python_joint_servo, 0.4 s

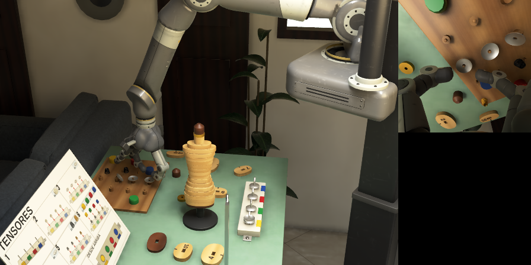R joints -34 75 -13 82 21 31 2, 587 238 48, 0 0 -100, 99 -12 0, 35, tips 0 -31 158, 30 125 157, 0 28 160, -30 122 159. Torso joints 970. Base. Camera -520 1336 981, 56 -69 -45, -78 -63 -1
arm.servo_j([-0.586, 1.302, -0.225, 1.436, 0.375, 0.535, 0.039])
arm.gripper.move(0.035)
arm.move_thumb(0.000, -0.031, 0.158)
arm.move_index(0.030, 0.125, 0.157)
arm.move_middle(0.000, 0.028, 0.160)
arm.move_ring(-0.030, 0.122, 0.159)
torso.move(0.970)
base.move(0.000, 0.000, 0.000)

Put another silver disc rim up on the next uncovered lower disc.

arm.servo_j([-0.587, 1.353, -0.221, 1.398, 0.384, 0.513, 0.052])
arm.move_thumb(0.000, -0.030, 0.158)
arm.move_index(0.030, 0.124, 0.158)
arm.move_middle(0.000, 0.028, 0.159)
arm.move_ring(-0.030, 0.126, 0.156)
